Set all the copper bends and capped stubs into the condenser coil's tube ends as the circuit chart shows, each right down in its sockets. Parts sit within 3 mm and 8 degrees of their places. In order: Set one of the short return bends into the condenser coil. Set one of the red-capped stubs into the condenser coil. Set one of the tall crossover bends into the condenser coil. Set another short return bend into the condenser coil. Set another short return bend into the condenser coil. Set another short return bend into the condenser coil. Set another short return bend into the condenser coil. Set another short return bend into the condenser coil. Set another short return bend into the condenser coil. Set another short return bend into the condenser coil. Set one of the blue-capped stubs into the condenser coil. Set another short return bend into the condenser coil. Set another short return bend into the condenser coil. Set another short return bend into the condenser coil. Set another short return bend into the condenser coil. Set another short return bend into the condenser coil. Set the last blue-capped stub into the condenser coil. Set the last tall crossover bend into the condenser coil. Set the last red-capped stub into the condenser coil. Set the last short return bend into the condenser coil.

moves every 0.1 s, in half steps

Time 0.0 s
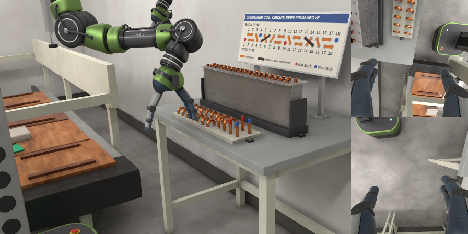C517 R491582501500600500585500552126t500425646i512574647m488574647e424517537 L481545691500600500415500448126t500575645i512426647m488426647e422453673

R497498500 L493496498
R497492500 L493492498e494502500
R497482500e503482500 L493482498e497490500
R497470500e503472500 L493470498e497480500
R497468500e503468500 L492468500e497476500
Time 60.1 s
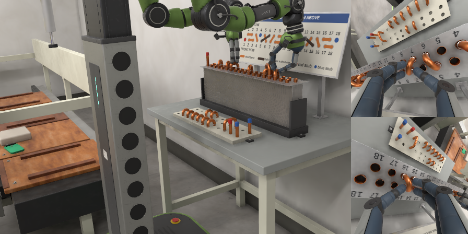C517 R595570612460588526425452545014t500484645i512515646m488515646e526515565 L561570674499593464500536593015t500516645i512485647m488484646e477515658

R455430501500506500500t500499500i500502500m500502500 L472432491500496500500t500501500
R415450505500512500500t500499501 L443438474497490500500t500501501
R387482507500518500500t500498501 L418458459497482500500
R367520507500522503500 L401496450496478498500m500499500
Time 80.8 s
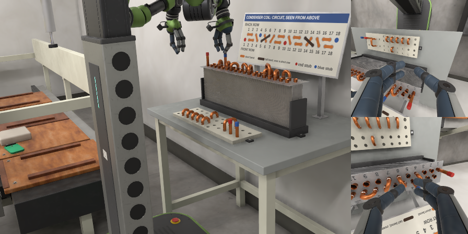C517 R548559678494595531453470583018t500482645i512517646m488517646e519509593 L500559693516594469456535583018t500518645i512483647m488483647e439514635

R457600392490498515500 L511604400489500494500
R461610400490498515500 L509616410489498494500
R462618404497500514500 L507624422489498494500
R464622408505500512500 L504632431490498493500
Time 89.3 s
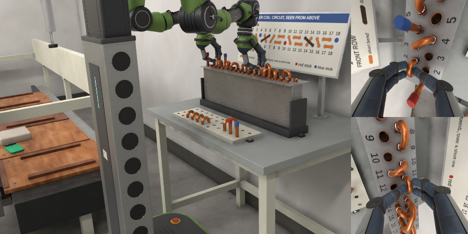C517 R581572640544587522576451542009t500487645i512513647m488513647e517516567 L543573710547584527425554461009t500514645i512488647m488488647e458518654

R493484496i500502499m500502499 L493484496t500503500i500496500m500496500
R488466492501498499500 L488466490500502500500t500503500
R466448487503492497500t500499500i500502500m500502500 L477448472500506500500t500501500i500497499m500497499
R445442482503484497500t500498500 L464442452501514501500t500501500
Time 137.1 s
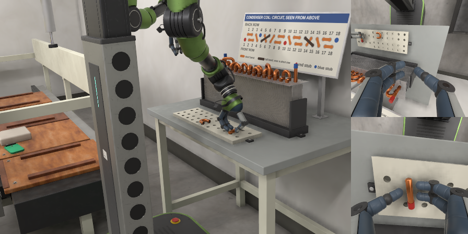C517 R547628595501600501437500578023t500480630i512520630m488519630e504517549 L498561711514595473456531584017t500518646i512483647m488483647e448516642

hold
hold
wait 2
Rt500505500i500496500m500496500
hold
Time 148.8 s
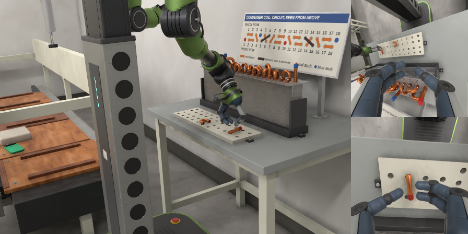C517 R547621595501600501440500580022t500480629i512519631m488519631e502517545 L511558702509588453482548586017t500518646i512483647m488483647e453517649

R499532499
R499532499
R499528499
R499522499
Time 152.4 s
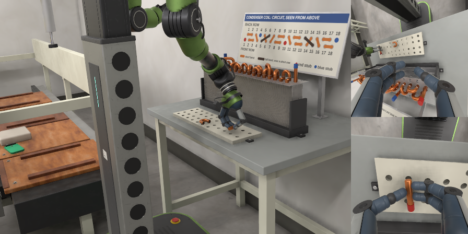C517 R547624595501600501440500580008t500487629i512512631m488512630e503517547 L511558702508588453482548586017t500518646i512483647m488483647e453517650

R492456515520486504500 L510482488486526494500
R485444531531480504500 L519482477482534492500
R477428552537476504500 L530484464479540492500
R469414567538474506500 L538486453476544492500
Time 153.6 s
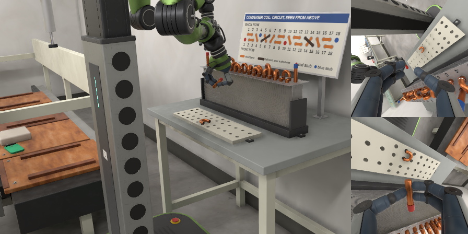C517 R534586628486588546419463546008t500487629i512512631m488512630e499514530 L530552678478567429538573557017t500518646i512483647m488483647e466517660

R460404595534478507500 L542496439476544489500
R461410591537476507500 L532500449476542489500
R465422582537476507500 L517508454478538491500
R468436571538476506500 L502516458482530492500
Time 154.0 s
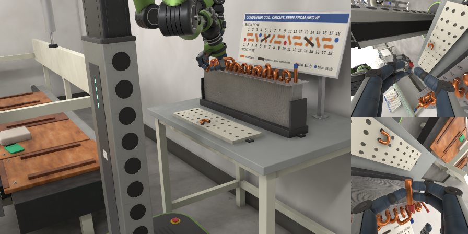C517 R529571643477577559416454528008t500487629i512512631m488512630e500514532 L535552669464559428553577537017t500518646i512483647m488483647e471516661

R475458556535478506500 L490520460487520495500
R482476539531480504500 L484522465
R489490521523486504500 L487516474
hold
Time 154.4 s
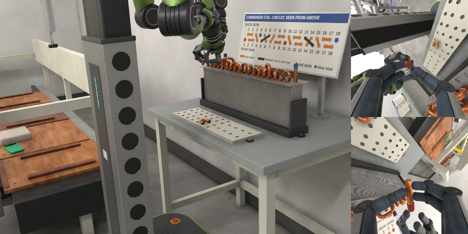C517 R525566651468566568415449510008t500487629i512512631m488512630e500514533 L534555664459556428557577528017t500518646i512483647m488483647e470516660

hold
hold
hold
hold
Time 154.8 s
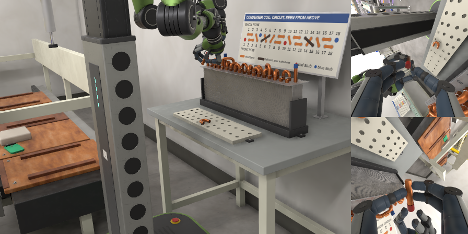C517 R525566651467564569415448508008t500487629i512512631m488512630e499514532 L534555663459556428557577528017t500518646i512483647m488483647e469516660

L493504490504502499500
L489508480507502499500
L487514474
L487516474
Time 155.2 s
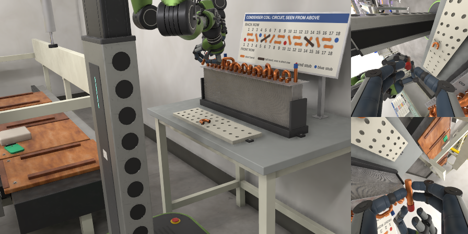C517 R525566651467564570415448508008t500487629i512512631m488512630e499514532 L533556661459558430558576529017t500518646i512483647m488483647e468517658

L487516477
L489512483
L492510486
hold
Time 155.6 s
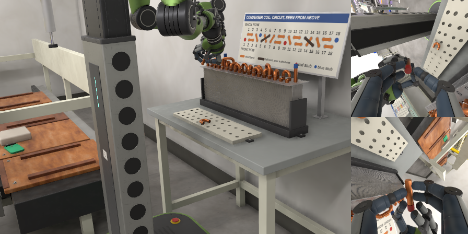C517 R525566651467564569415448508008t500487629i512512631m488512630e499514532 L531559658459558430558576530017t500518646i512483647m488483647e465517657

Ri500496498m500498500
hold
hold
L496500498t500495500i500504500m500504500
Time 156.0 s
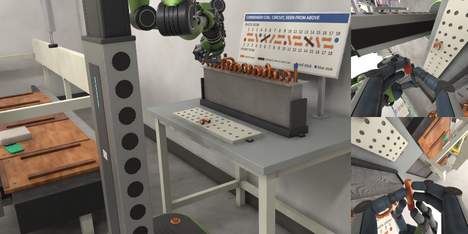C517 R525566651467564570415448508008t500487629i512511631m488512631e499514532 L531559658459558430558576530017t500518646i512483647m488483647e465517657

L496500498500502500500t500494500i500505500m500505500
Lt500494500i500505500m500505500
Rt500503499i500497498m500497498 Lt500494500i500505500m500505500
Lt500499500i500505500m500505500
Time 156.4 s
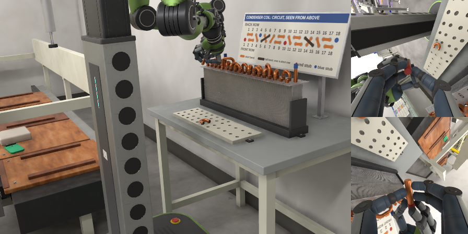C517 R525566651467564569415448508008t500487629i512511630m488512631e499514532 L531559658458558430558576529007t500512646i512487647m488488647e465517657

Li500500499m500502500
Lt500495498i500503499m500502499
Lt500491496i500504498m500502498
Li500505498m500503498
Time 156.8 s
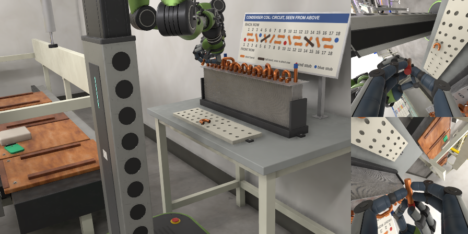C517 R525566651467564570415448508007t500488629i512511630m488512631e499514532 L531559658458558431558576529005t500511646i512488647m488490647e465517657

Ri500498499m500497499 Li500506498
Lt500494498
hold
Ri500499500
hold
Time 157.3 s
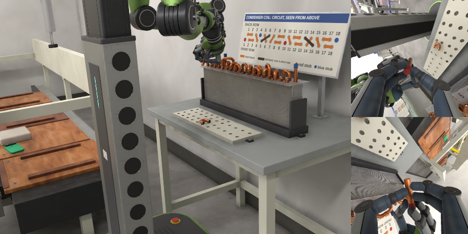C517 R525566651467564569415448508005t500489629i512509629m488511631e499514532 L531559658458558431558576529004t500510645i512488647m488490646e465517657

hold
Rt500501500m500498499
Rt500499500i500500499m500500499
Rt500498500i500502500m500502500
Rt500497500i500503500m500503500
Rt500496500i500505500m500504500
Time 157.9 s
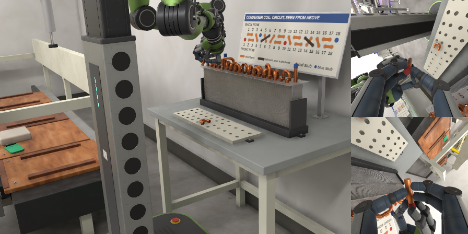C517 R525566651467564569415448508007t500487629i512510629m488512631e499514532 L531559658458558431558576529004t500510645i512488647m488490646e465517657

Rt500494500i500507500m500506500
Ri500506501
Rt500496501
Ri500503501
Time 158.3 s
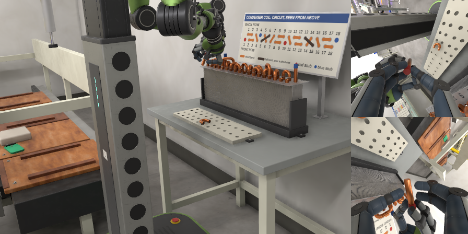C517 R525566651467564569415448508021t500480629i512518630m488519631e499514532 L530559658458558431558576529004t500510645i512488647m488490646e465517657

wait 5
R499498499
R499496496
R502490490
R506484483
R509478478 Lt500495498i500507497
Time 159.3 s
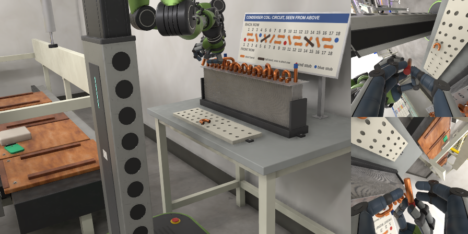C517 R526565650467564569415448508022t500480630i512519630m488519631e499514532 L531559658458558431558576529004t500510645i512488647m488490646e465517657

R512474472
R513472466 L500498497503498497500
R515468464 L503494497512496495500
R517468460494504503500 L509490495520492492500
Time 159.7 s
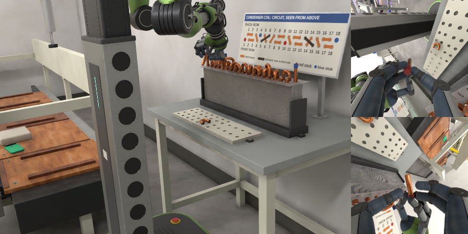C517 R528560645467564570415448508022t500480630i512519630m488519631e496513529 L531559657459560431558575531004t500510645i512488647m488490646e464517657

R523474451484514504500 L517486495529490490500
R535480438476522506500 L530486494533488488500
R550488415470528506500 L540488493534488487500
R563492398469530507500 L551490491534488487500
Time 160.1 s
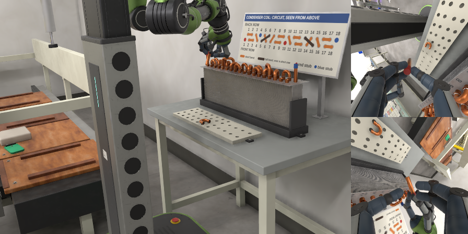C517 R533557636471570566418447520022t500480630i512519630m488519631e492512528 L535558657467572440560566545004t500510645i512488647m488490646e462517655

R569496384471528507500 L560490488533488488500
R572498378473526506500 L568490488534488487500
R574500377476522506500 L571492488532488487500
R574500377477522505500 L574494489533488486500
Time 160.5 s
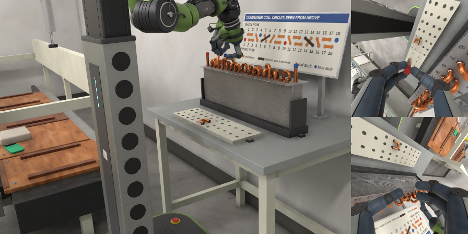C517 R544557618477578559424448539022t500480630i512519630m488519631e483511530 L545557655475584452561552560004t500510645i512488647m488490646e465517655

R574500377477520505500 L575496487533488486500
R575502375477520505500 L573498487534488487500
R575504375477520505500 L573498487534488487500
R577504374477520505500 L567500487534488487500
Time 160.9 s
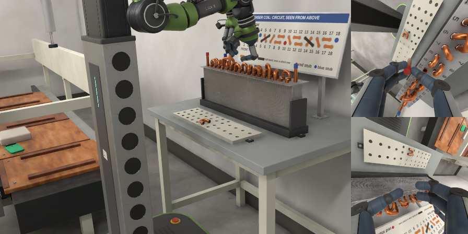C517 R556557599481583552431451553022t500480630i512519630m488519631e478511540 L557557654484593466560536571004t500510645i512488647m488490646e471516654

R575506375476522503500 L563500488534488487500
R577506377474522505500 L553504489534488487500
R575508378473524506500 L543504490534488487500
R569508386473524506500 L531510493532488487500
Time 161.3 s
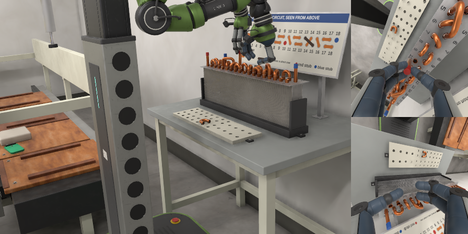C517 R567558580484588544439456566022t500480630i512519630m488519631e482514550 L566557653492598483557518580004t500510645i512488647m488490646e476515652

R562508399473526506500 L519514494527490488500
R548510420472524505500 L510520496522492491500
R536512442472524505500 L501524499
R521512464474520505500 L499522501
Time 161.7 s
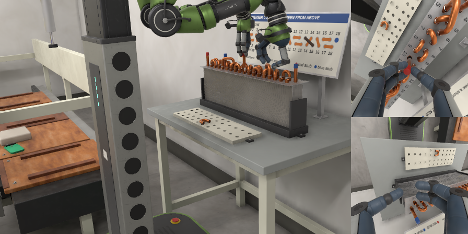C517 R576560565485593533450464579022t500480630i512519630m488519631e490516554 L569560652498600496553505584004t500510645i512488647m488490646e476515651

R512506481
L497506500
hold
hold
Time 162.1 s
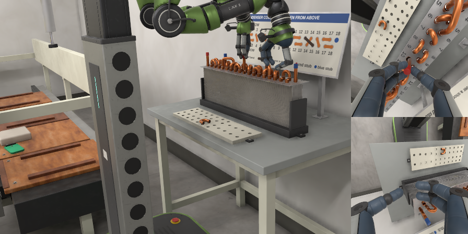C517 R578561563486595527456469584022t500480630i512519630m488519631e493516554 L569562652498600496553504585004t500510645i512488647m488490646e476516651

hold
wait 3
R497500503
L497498503
hold
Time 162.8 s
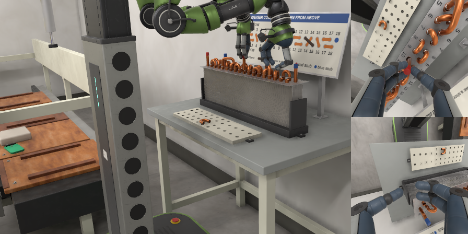C517 R578561563486595527456469584022t500480630i512519630m488519631e493516554 L569562652498600496553504585004t500510645i512488647m488490646e476516651

hold
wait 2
R497498500t500498502i500502502m500502502
Rt500486511i500513511m500514511
Rt500466517i500533517m500534517
